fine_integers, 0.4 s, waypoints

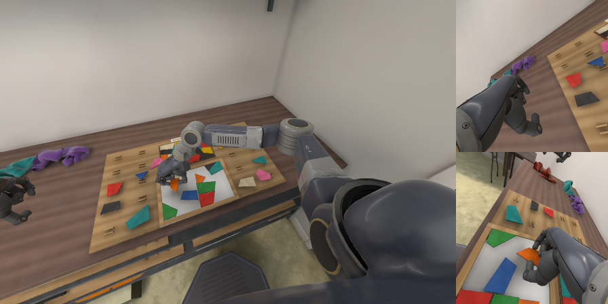R 442 72 890, -18 1 -98, 23 97 -3, 15, tips 17 25 106, 17 67 108, 6 44 72, -10 41 64, -22 39 58. L 433 418 1010, 0 0 -100, -98 -19 0, 31, tips 16 -15 107, 16 -78 108, 6 -44 74, -10 -40 66, -21 -39 59. Base. Camera 106 -25 1415, 61 -22 -76, -34 -94 0
44242,7163,88974,-3479,-29407,130,1540,1680,2491,10645,1719,6711,10786,630,4351,7240,-975,4083,6408,-2162,3910,5824,43289,41758,101013,24279,-19927,-26,3065,1563,-1546,10745,1570,-7847,10835,617,-4374,7424,-971,-4008,6609,-2144,-3899,5933,0,0,0

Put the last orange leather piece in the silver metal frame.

41286,11441,86967,-1051,-29410,-88,1432,1686,2457,10608,1777,6678,10757,627,4351,7230,-980,4000,6483,-2150,3910,5889,43324,41718,101093,24139,-20048,22,3079,1481,-1516,10749,1533,-7838,10834,616,-4376,7307,-973,-4009,6621,-2122,-3900,5938,-1,1,5
